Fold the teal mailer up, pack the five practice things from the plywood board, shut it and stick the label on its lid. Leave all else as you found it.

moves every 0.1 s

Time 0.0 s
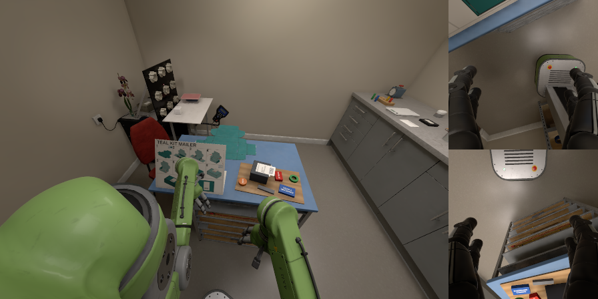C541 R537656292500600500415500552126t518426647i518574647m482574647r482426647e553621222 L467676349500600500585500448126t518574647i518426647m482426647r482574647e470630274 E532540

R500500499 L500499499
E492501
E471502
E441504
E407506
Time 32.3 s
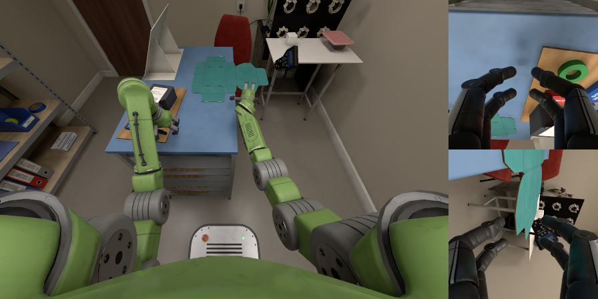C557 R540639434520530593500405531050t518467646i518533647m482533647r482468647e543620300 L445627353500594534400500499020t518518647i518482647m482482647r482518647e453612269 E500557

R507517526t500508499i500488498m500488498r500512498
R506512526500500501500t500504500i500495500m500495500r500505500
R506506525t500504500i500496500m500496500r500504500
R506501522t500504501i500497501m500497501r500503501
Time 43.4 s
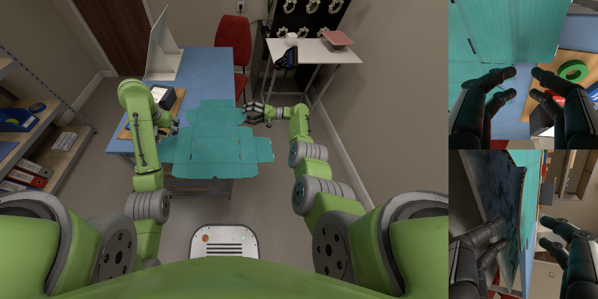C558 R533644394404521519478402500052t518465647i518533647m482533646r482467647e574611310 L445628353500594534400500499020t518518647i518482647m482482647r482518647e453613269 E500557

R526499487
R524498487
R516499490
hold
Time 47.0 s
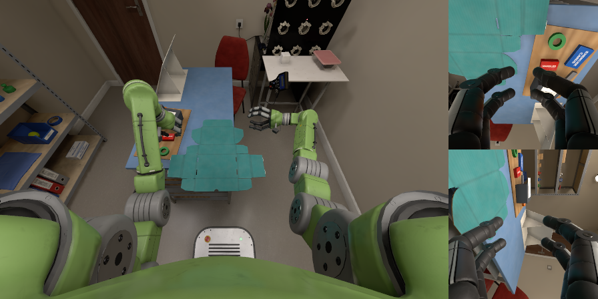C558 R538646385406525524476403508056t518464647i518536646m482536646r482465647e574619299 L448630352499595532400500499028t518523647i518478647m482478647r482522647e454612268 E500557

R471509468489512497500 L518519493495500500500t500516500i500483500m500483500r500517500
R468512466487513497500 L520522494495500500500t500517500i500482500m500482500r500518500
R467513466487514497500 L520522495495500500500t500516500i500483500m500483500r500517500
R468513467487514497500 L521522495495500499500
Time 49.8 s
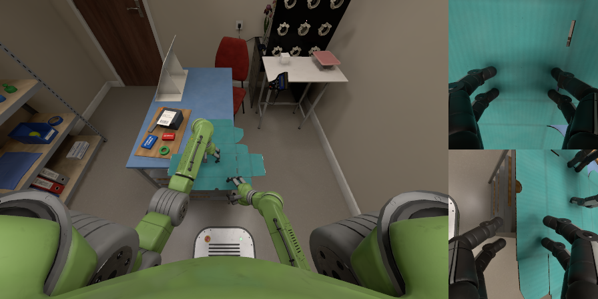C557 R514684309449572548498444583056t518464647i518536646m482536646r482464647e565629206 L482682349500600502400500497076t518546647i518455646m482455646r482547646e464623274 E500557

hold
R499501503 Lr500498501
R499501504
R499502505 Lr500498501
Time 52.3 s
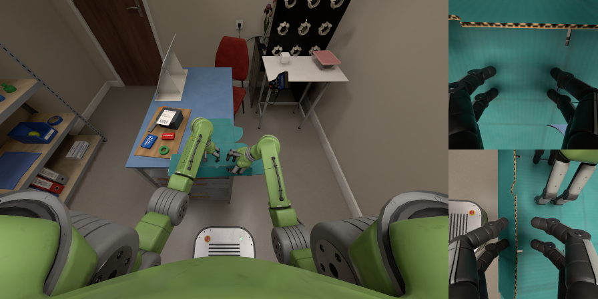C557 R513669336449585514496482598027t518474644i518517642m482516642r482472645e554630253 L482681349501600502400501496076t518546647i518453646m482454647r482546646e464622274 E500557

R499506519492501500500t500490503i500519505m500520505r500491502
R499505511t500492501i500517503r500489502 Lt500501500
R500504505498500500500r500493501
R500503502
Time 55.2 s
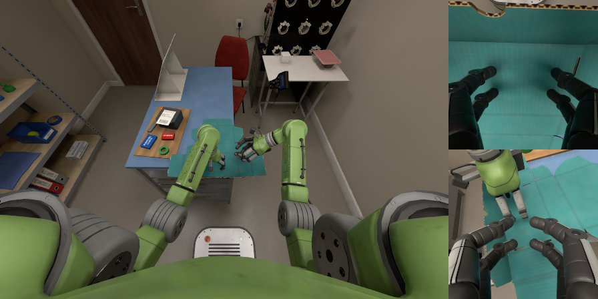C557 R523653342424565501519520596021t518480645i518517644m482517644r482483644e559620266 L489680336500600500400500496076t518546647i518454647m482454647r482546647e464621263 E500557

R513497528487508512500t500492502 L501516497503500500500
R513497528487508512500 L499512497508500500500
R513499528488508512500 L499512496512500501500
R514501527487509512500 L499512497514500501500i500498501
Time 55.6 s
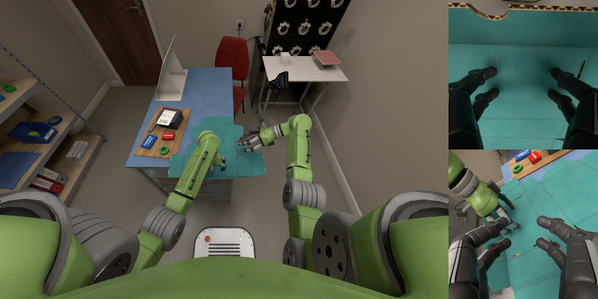C557 R528652355414551498523542588039t518472646i518527647m482528646r482473646e564616282 L490681336500599511400501496075t518547647i518455646m482455646r482547646e462625258 E500557

R516505522487509512500 L499512497514500501500t500499500r500498501
R519510516487509512500 L498512498513500501500m500498501
R522515511487508512500 L498512498513499501500i500497501
R524519507487508512500 L499512499514499501500i500497502r500497502
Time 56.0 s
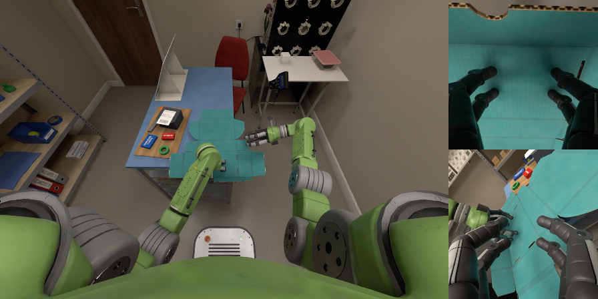C557 R536654362406535500523562575039t518472646i518527647m482528646r482473646e571614291 L490681335500595531400501496075t518546647i518455646m482454646r482547646e458628247 E500557

R523521506487509511500 L499512500514500502500i500497502
R520523506487509511500 L499511500514499502500
R515524509487508511500 L499511502511499501500i500496502r500497501
R509526513487508511500
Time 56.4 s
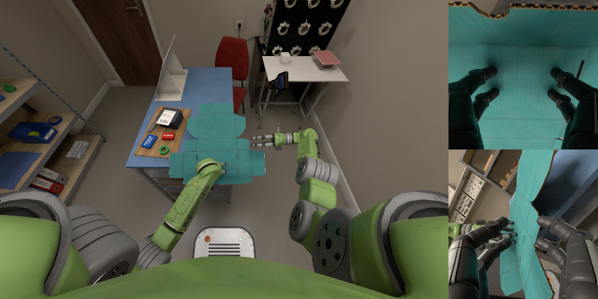C557 R544662364402519506519578559039t518472646i518527647m482528646r482473646e579614299 L490681335499587549400501496075t518546647i518455647m482455647r482547647e453631238 E500557

R504522513489506509500 L499510504i500495501m500497500
R502514508494504505500 Lr500497500
hold
Lm500497501
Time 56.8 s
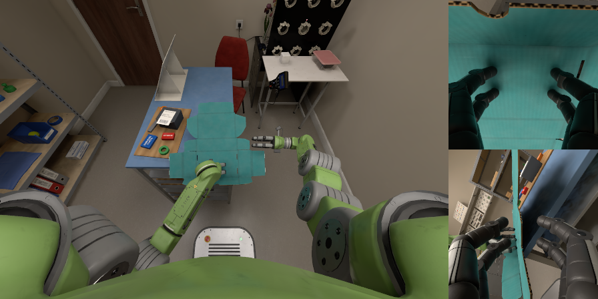C557 R545668367401511510514585550039t518472646i518527647m482528646r482473646e582615305 L490682334500586550400501497075t518546647i518455646m482455646r482547647e452631236 E500557

hold
Li500494501r500496501
hold
R500502502 L499510504500499502500
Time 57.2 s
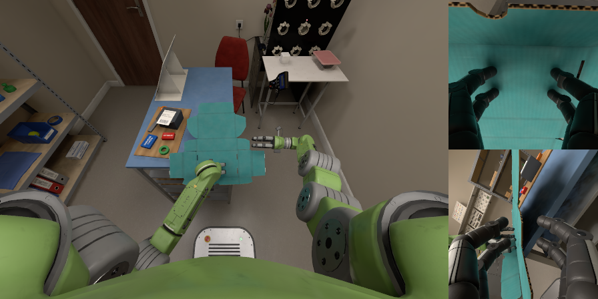C557 R545668367401511510515585550039t518472646i518527647m482528646r482473646e582615305 L490682335500586550400502497075t518546647i518455646m482454647r482546647e453631237 E500557

hold
R500502502 Li500494501m500497500
hold
Li500494501
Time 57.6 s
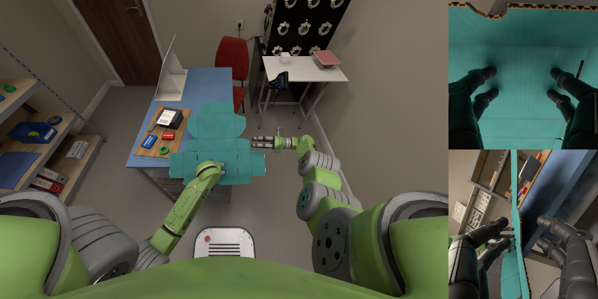C557 R545668367401511510515585551039t518472646i518527647m482528646r482473646e582615305 L490682335500586551400501497075t518546647i518454646m482454647r482546647e452631237 E500557

R499502501 Li500494501r500497500
R486501501499497498500e490507496
R470501502498494496500e479514493
R459500502498492495500e474515493
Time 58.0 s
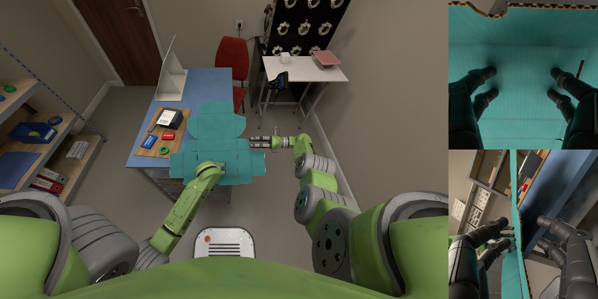C557 R540668367401514506515585550039t518472646i518527647m482528646r482473646e578618303 L490682335500586551400502497075t518546647i518455646m482454646r482546646e452631236 E500557

R457501501498492495500e475511498 Li500493501
R457501501499492496500
R459500502499492496500t500501500i500498500m500499500r500501500
R470499501504493496500t500502500i500497500m500497500r500502500 L500509505496499502500
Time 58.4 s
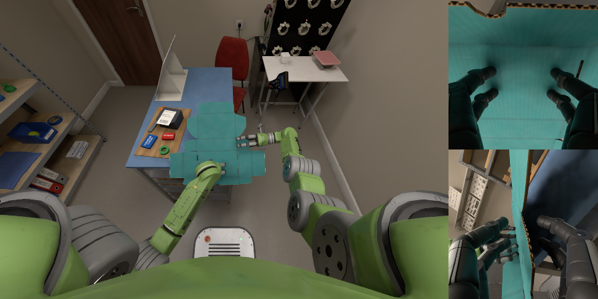C557 R522668366402521494515585550039t518472646i518527647m482528646r482473646e569620304 L490682335500586551400502497076t518546647i518454646m482453646r482546646e453631236 E500557

R485498499510495497500t500511497i500484495m500484496r500516496 L500509505492499501500
R496500498514496498500t500503500i500497500m500497500r500503500 L500509505490499501500m500498501r500497501
R500501498515497498500t500505501i500496501m500496501r500504501 L500509505490499502500
R501503499516497498500i500504502m500499502r500501502 L500510505490499502500m500499501
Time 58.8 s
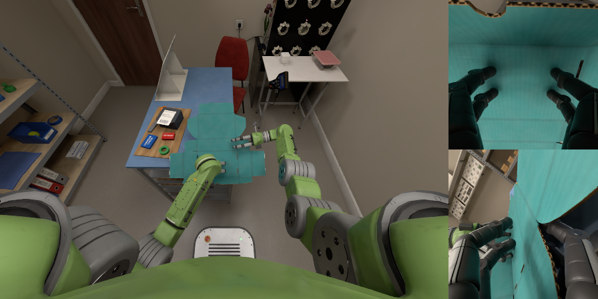C557 R518668365404526492515574565029t518478646i518523647m482521646r482479646e566622300 L490681335500591541400501497076t518546647i518454647m482453646r482546646e455630241 E500557

R501505500516497498500t500504501 L500510504489499501500
R500506500516497497500t500505500m500495500r500505500 L500510504489499501500r500497501
R500506499515497497500t500507498i500485496m500491497r500509497 L499511504489500501500
R500505498515497497500t500517492i500467487m500476488r500524488 L499511504488500501500i500498500
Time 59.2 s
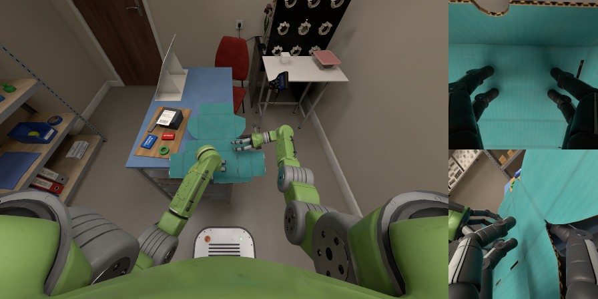C557 R519670364405531495514557581029t518484647i518529648m482516646r482485646e565625296 L490681335500595530400501496080t518546647i518450647m482454646r482547646e458628247 E500557

R499505498516497497500t500525486i500452476m500464478r500535478 L499511503488499501500
R499507496516497496500r500529482 L499512503488499500500i500504499
R500508495516498496500t500507496i500472485m500477486r500523486 L498513503488500500500i500505499
R501508495515498496500t500485508i500507504m500509505r500490505 L499512502487500500500r500496502
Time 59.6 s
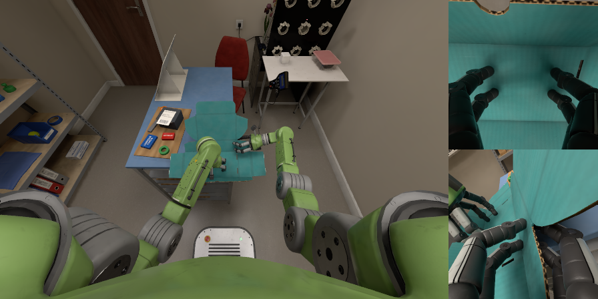C557 R519672363407536499514537592000t518499639i518511643m482507642r482494642e564629291 L490681335500598518400501496078t518546647i518452647m482454646r482547646e461626254 E500557

R501507494515498496500t500489506i500501502m500502502r500495503 L499512502487499500500m500498502r500496502
R500507493516498496500t500495504i500496500m500496499r500501501 L499512501488499500500
R498507493516499496500t500495502i500497500m500504501r500495502 L498512500489500500500r500495502
R498506493516499495500i500495500 L498512499492500500500
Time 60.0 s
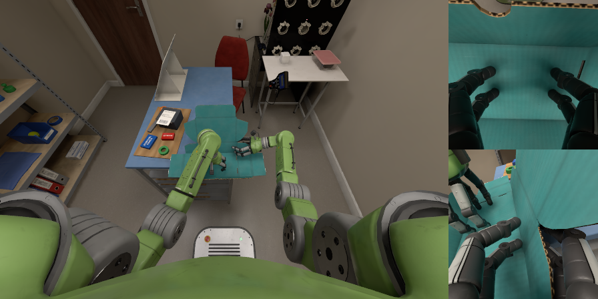C557 R519675361409540506513515598013t518490645i518519647m482512646r482491644e562634283 L490681336500600505400500496076t518546647i518453646m482455646r482547646e463623261 E500557

R498503493515499495500i500495500m500504501 Li500501500r500494502
R498504494512500497500i500492499 L498512498m500496501
R498509496509500499500i500489498
R499512498507499500500i500488497 Lm500496501
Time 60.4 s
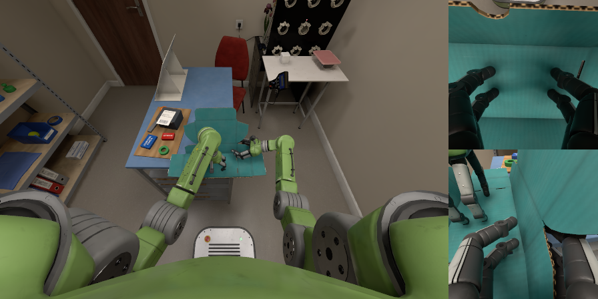C557 R519677360410542514514497599021t518485646i518522649m482516647r482485646e561637277 L490681336500600502400500496077t518546647i518453646m482454647r482546647e463622263 E500557

R499513498506499500500t500501500i500490497r500501500 Li500502501
R500510499505500500500t500502499m500497499r500503499 Lr500495501
R500511498504500500500t500510496i500478491m500484494r500517494 Li500503501
R500511499504500500500t500519491i500466483m500472486r500529486
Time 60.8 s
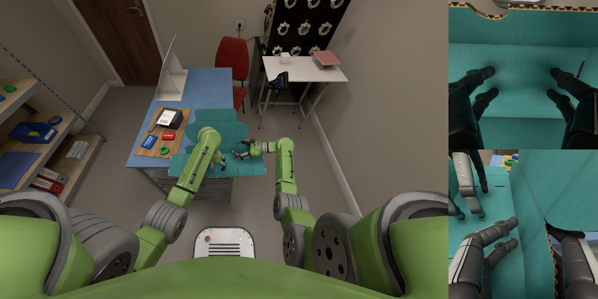C557 R519678360410540516513489599016t518488645i518520648m482512645r482484646e561638277 L490681337500600502400500496078t518546647i518452646m482454647r482546647e464622264 E500557

R501511501505500499500t500526485i500454470m500463475r500542474 Li500504501r500495500
Rt500521486i500459471m500465474r500537474
Ri500462472m500467475 Lr500496500
Li500505501m500498500
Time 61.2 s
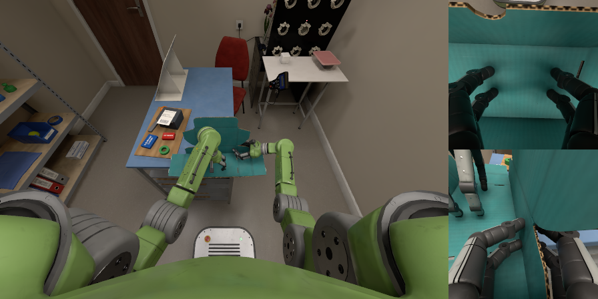C557 R519678360410539518513485598000t518497641i518509644m482505643r482492643e562638276 L490681337501600502400501496078t518546647i518452647m482453647r482545646e464622264 E500557

Li500506501
L499511498t500503500i500504500m500496499r500499501
L499497498497494500500t500510500i500497501m500489499r500506501
L499479498496487498500t500517499i500490501m500482498r500514501
L499461501496482497500t500518499i500482500m500483499r500522500
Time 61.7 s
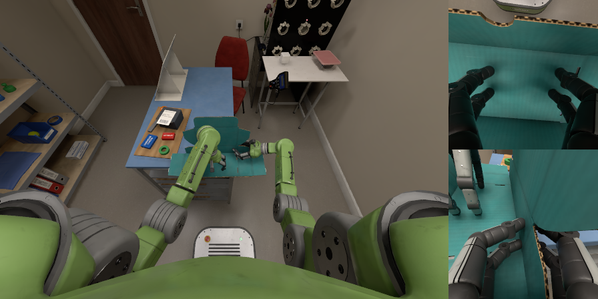C557 R519678360410539518513485598000t518497641i518509644m482505643r482492643e561638275 L490678336502600500401502487090t518555647i518449647m482444647r482551648e464620264 E500557

R502508499501500500500 L498455501496481497500t500514500i500480499m500485500r500521499e500481506
L495462501496481497500t500511500i500480497m500486499r500519497e499488506
L490471502497482497500t500514497i500482495m500485496r500517495e497492504
L484482501497482497500t500515494i500482491m500484492r500517491e495495502
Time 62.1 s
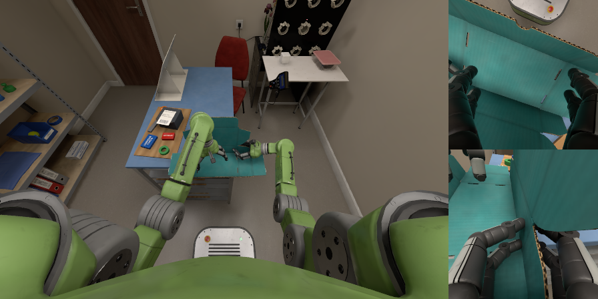C557 R519678360410539518513485598000t518497641i518509644m482505643r482492643e562638275 L488663335507600497408505462126t518573646i518425645m482424645r482576645e463615265 E500557

L479491500496481497500t500517490i500482489m500482489r500518489e493499499
L476499499496481497500t500520486i500480487m500480487r500519487e492502498
L476500500497482497500t500517487i500484490m500485490r500515490e492503498
L475501500497482497500t500510492e492503498
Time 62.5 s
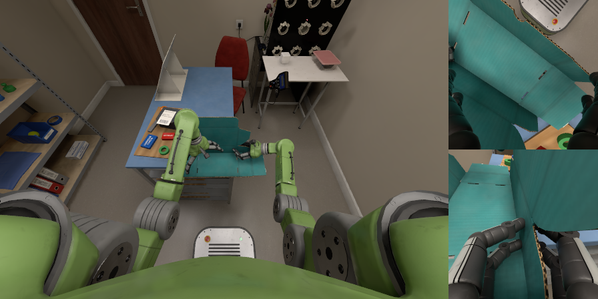C557 R519678360410539518513485598000t518497641i518509644m482505643r482492643e562638275 L479660335513599495421507439126t518597631i518402632m482402632r482597632e460615264 E500557

L475500500497482497500e492503498
L475500500497481497500e493501498
L476501500496481498500m500499499e493501498
Re500500499 L476501500496482498500e493503499
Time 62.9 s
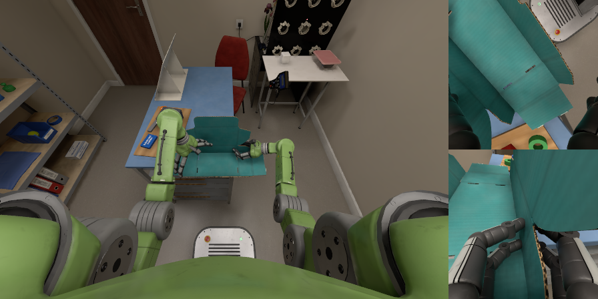C557 R519678360410539518513485598000t518497641i518509644m482505643r482492643e562638275 L469659334519598495441507420126t518600628i518398629m482400630r482601630e457615263 E500557

L475501499497482497500e493502498
L475500500497482497500e493500497
L475501500497482497500
L475501500497482498500m500497498
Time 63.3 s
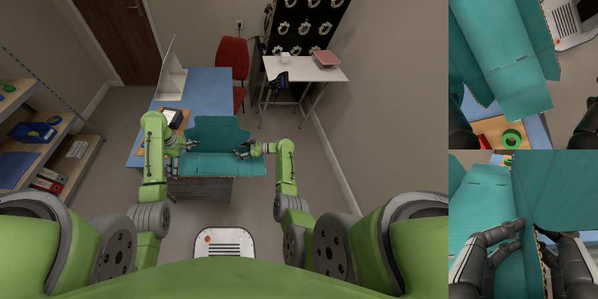C557 R519678360410539518513485598000t518497641i518509644m482505642r482492643e562638275 L459660334524597496463506407126t518600628i518398629m482401631r482601630e454616262 E500557

R501508499 L475501499497481498500e494501499
L476501500497481497500e494502500
L477502500497482497500e493501501
L479506505497483498500m500501501e493502504
